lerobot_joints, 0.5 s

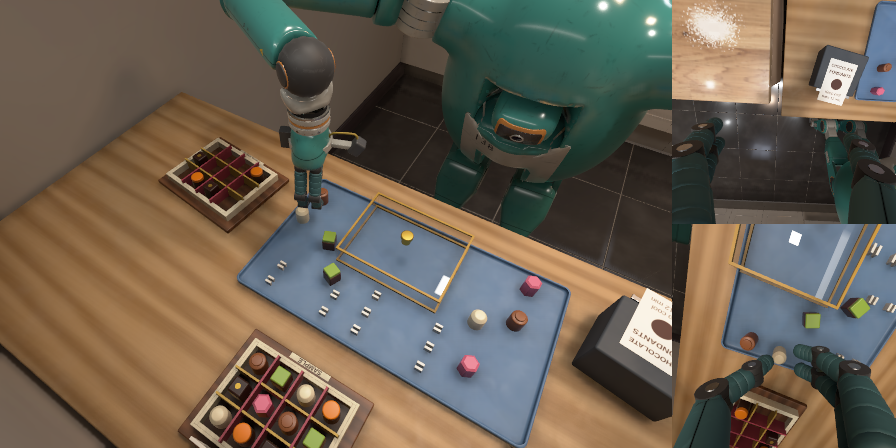R joints 108 85 -71 121 99 -88 38, 447 -252 98, 1 -1 -100, 92 39 0, 21, tips 0 -20 146, 12 18 146, -12 18 147. L joints 115 119 -54 110 -61 115 -62, 341 440 294, 0 0 -100, 0 -100 0, 126, tips 0 75 145, 12 -74 147, -12 -74 147. Torso joints 366. Base. Camera 816 25 614, -51 -32 -80, -52 85 -1
{"right_j1.pos": 107.8, "right_j2.pos": 85.5, "right_j3.pos": -70.9, "right_j4.pos": 120.8, "right_j5.pos": 99.3, "right_j6.pos": -87.7, "right_j7.pos": 37.8, "right_grip.pos": 17, "right_thumb_x.pos": 0.0, "right_thumb_y.pos": -19.9, "right_thumb_z.pos": 146.0, "right_index_x.pos": 11.5, "right_index_y.pos": 18.2, "right_index_z.pos": 146.3, "right_middle_x.pos": -11.5, "right_middle_y.pos": 18.4, "right_middle_z.pos": 146.8, "left_j1.pos": 114.6, "left_j2.pos": 118.6, "left_j3.pos": -53.6, "left_j4.pos": 110.1, "left_j5.pos": -60.7, "left_j6.pos": 115.1, "left_j7.pos": -61.8, "left_grip.pos": 100, "left_thumb_x.pos": 0.0, "left_thumb_y.pos": 75.1, "left_thumb_z.pos": 145.4, "left_index_x.pos": 11.5, "left_index_y.pos": -74.1, "left_index_z.pos": 146.5, "left_middle_x.pos": -11.5, "left_middle_y.pos": -74.1, "left_middle_z.pos": 146.5, "t1.pos": 365.5, "forward.pos": 0.0, "left.pos": 0.0, "turn_left.pos": 0.0}

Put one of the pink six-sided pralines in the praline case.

{"right_j1.pos": 113.9, "right_j2.pos": 65.1, "right_j3.pos": -72.0, "right_j4.pos": 121.7, "right_j5.pos": 98.2, "right_j6.pos": -89.7, "right_j7.pos": 60.0, "right_grip.pos": 17, "right_thumb_x.pos": 0.0, "right_thumb_y.pos": -20.0, "right_thumb_z.pos": 146.0, "right_index_x.pos": 11.5, "right_index_y.pos": 18.1, "right_index_z.pos": 146.3, "right_middle_x.pos": -11.5, "right_middle_y.pos": 18.1, "right_middle_z.pos": 146.6, "left_j1.pos": 114.5, "left_j2.pos": 118.7, "left_j3.pos": -53.8, "left_j4.pos": 110.1, "left_j5.pos": -60.7, "left_j6.pos": 114.9, "left_j7.pos": -61.9, "left_grip.pos": 100, "left_thumb_x.pos": 0.0, "left_thumb_y.pos": 75.1, "left_thumb_z.pos": 145.4, "left_index_x.pos": 11.5, "left_index_y.pos": -74.1, "left_index_z.pos": 146.5, "left_middle_x.pos": -11.5, "left_middle_y.pos": -74.1, "left_middle_z.pos": 146.5, "t1.pos": 366.5, "forward.pos": -0.1, "left.pos": -0.1, "turn_left.pos": 0.0}
